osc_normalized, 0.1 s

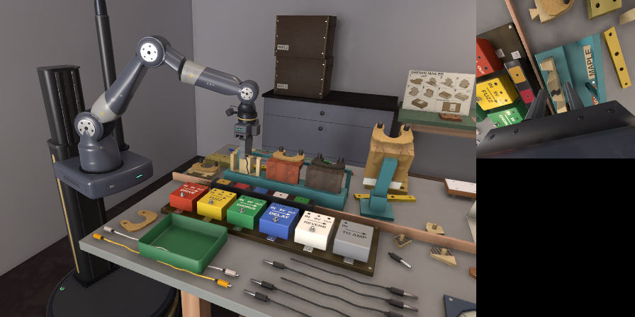R 546 293 143, -1 0 -100, -22 97 0, 38. Base. Camera 1209 -582 578, -58 72 -38, 78 63 1

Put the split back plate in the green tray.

[-0.001, -0.002, -0.026, 0.000, 0.000, 0.000, 0.31, 0.000, 0.000, 0.000]
